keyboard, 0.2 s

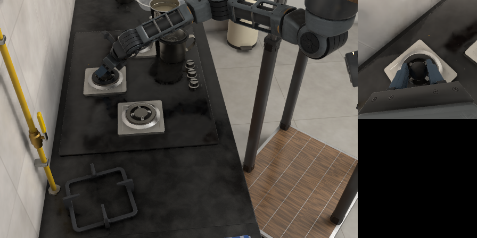R -295 994 1283, -57 77 28, 45 1 89, 48. Camera 1058, 0 70 71, 100 0 0

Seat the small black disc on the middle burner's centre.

> f4 l1 x10
